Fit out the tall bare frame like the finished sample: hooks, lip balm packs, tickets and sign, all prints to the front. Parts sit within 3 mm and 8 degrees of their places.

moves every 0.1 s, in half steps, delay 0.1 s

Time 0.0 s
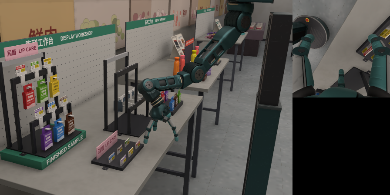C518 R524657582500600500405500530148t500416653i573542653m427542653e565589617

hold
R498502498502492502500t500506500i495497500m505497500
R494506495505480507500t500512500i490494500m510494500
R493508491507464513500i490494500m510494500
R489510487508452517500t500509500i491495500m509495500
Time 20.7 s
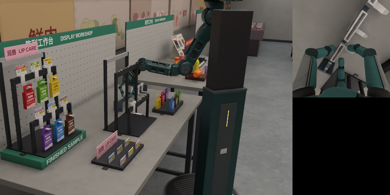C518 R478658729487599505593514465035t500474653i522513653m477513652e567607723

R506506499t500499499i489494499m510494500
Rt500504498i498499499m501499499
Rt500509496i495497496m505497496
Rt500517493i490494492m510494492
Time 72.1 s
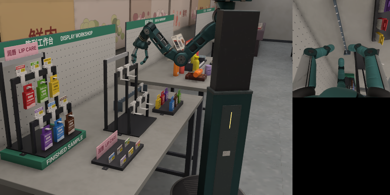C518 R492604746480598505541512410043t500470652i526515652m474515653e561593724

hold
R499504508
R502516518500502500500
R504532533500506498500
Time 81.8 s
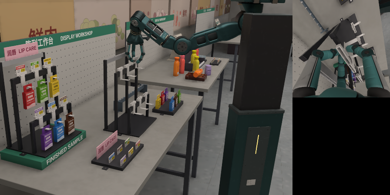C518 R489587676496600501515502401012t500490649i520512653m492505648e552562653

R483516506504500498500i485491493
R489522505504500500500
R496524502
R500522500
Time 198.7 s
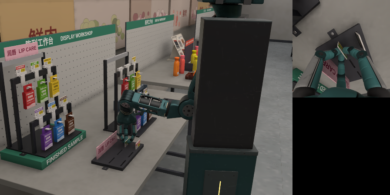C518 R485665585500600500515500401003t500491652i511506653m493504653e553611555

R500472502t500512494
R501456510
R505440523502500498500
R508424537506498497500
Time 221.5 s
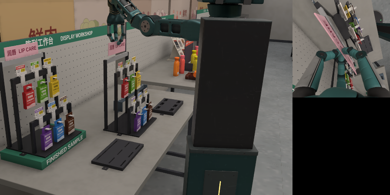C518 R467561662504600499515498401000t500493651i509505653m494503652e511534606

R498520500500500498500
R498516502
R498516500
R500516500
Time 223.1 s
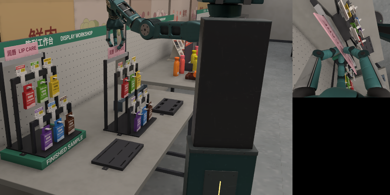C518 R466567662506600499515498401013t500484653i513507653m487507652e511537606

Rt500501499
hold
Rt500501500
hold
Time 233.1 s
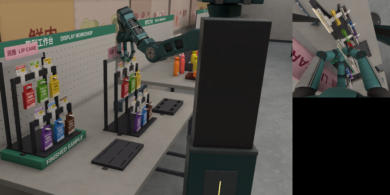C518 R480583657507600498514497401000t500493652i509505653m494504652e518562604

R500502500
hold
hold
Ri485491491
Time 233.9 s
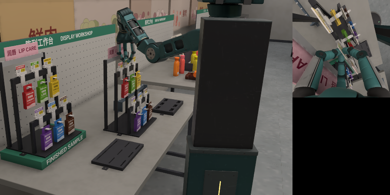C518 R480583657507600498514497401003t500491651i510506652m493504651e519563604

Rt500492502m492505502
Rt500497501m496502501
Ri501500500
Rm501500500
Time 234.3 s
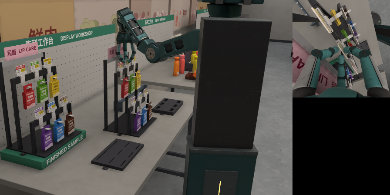C518 R480583657507600498514497401017t500483653i515508652m485509652e519563604

hold
hold
hold
hold
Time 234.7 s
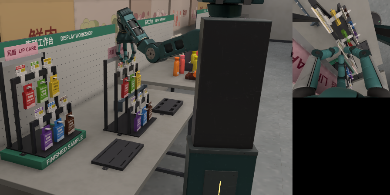C518 R480583657507600498514497401017t500483653i514508652m486508652e519563604

hold
R502484500t500498500i502501500m498501500
R502470500
R506462499t500492500i507504500m493504500
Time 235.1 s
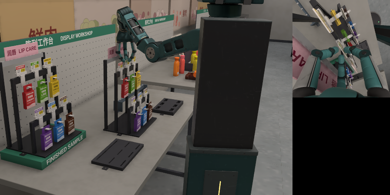C518 R480581657507600498514497401018t500482653i515509652m485509652e518562604

R514464500500498504500t500488500i511506500m489506500
R536476500505498511500t500483500i515508500m485509500
R561494499510498517500t500486500i513508500m487508500
R583514499513496524500
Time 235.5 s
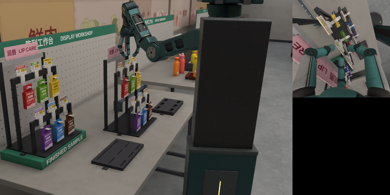C518 R486575656501600501515500401045t500468653i527515652m473515652e520562606

R597528497515496526500
R601534493511498525500
R600534491509500523500
R598534489506500521500
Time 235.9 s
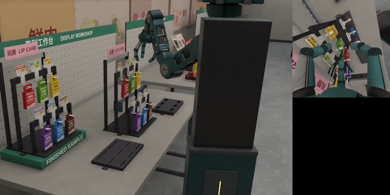C518 R506581656482598511516514402059t500462653i533519652m467519652e536581605

R596532487504500521500
R596530487502502520500
R592528486502502518500
R572522488500502514500
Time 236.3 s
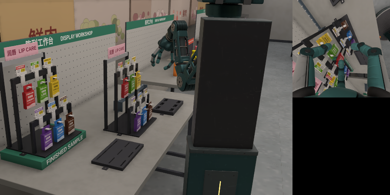C518 R527588653467593514512519403059t500462653i533519652m467519652e556595600

R547516491501502510500
R523510497
R506502501500500502500
hold
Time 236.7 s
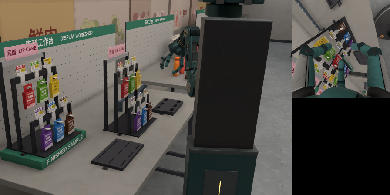C518 R536591651461591515510521403059t500462653i533519652m467519652e566601595

hold
R500500500
hold
hold
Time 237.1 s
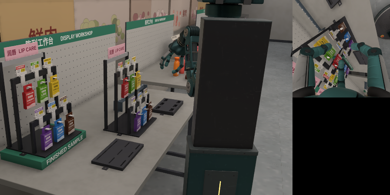C518 R536591652460590515510521403059t500462653i533519652m467519652e567601596

R500500500
hold
hold
R500500500
hold
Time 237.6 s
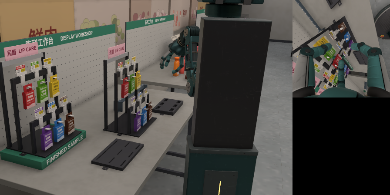C518 R536591652460591515510521403059t500462653i533519652m467519652e567601596

hold
hold
hold
hold
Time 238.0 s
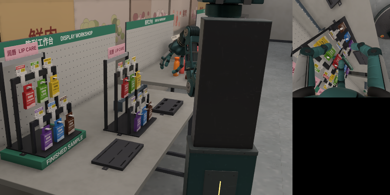C518 R536591652460591515510521403059t500462653i533519652m467519652e567601596

hold
hold
hold
hold
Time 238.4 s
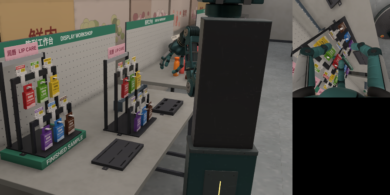C518 R536591652460591515510521403059t500462653i533519652m467519652e567601596

done
